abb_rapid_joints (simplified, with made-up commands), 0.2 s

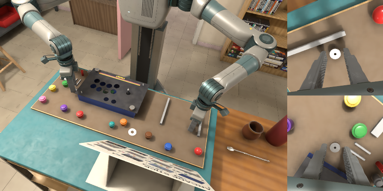R joints 80 38 -90 104 -99 86 -51, 594 -184 54, 0 0 -100, -89 -45 0, 38. L joints 77 64 -88 98 -97 82 -67, 581 448 40, 0 1 -100, 98 -20 0, 38. Torso joints 715. Base. Camera 1128 320 825, -62 -15 -77, -32 94 8
T_ROB_R: MoveAbsJ [80.5,38.2,-89.6,103.8,-98.8,86.3,-50.9], v10, fine, tool0;
T_ROB_R: g_MoveTo 38.0;
T_ROB_L: MoveAbsJ [77.4,63.6,-87.8,98.1,-97.4,81.7,-66.6], v10, fine, tool0;
T_ROB_L: g_MoveTo 38.2;
Set_torso [714.9];
Set_base [0.0,0.0,0.0];

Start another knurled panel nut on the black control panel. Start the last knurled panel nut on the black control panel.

T_ROB_R: MoveAbsJ [78.7,38.0,-90.3,103.1,-100.7,84.7,-51.1], v100, fine, tool0;
T_ROB_L: MoveAbsJ [76.5,63.5,-88.0,97.7,-97.9,80.7,-66.7], v50, fine, tool0;
Set_base [0.1,0.2,0.0];
